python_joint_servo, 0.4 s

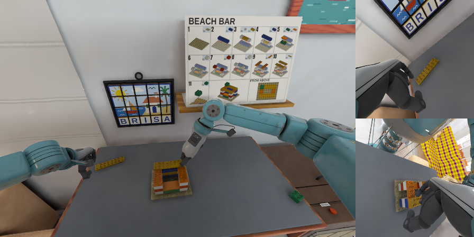R joints 84 47 -76 101 99 -74 -75, 487 -169 128, 32 -6 -95, -48 85 -22, 27, tips 16 18 106, 17 76 108, 6 43 75. L joints 89 49 -95 103 48 -60 65, 575 220 84, 0 0 -100, -100 4 0, 25, tips 16 -20 107, 16 -75 108, 6 -44 73. Torso joints 274. Base. Head -16 34. Camera 167 -25 547, 80 -23 -56, -28 -96 0
right.servo_j([1.468, 0.822, -1.335, 1.769, 1.734, -1.286, -1.306])
right.gripper.move(0.027)
right.move_thumb(0.016, 0.018, 0.106)
right.move_index(0.017, 0.076, 0.108)
right.move_middle(0.006, 0.043, 0.075)
left.servo_j([1.561, 0.847, -1.656, 1.793, 0.832, -1.050, 1.137])
left.gripper.move(0.025)
left.move_thumb(0.016, -0.020, 0.107)
left.move_index(0.016, -0.075, 0.108)
left.move_middle(0.006, -0.044, 0.073)
torso.move(0.274)
base.move(0.000, 0.000, 0.000)
head.move(-0.280, 0.592)

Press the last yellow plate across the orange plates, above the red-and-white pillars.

right.servo_j([1.375, 1.104, -1.251, 1.931, 1.730, -1.055, -0.928])
right.gripper.move(0.025)
right.move_index(0.017, 0.075, 0.108)
right.move_middle(0.006, 0.044, 0.075)
left.servo_j([1.485, 0.591, -1.646, 1.470, 0.755, -1.070, 1.269])
left.gripper.move(0.027)
left.move_thumb(0.016, -0.017, 0.106)
left.move_index(0.016, -0.076, 0.107)
left.move_middle(0.007, -0.044, 0.074)
head.move(-0.278, 0.592)
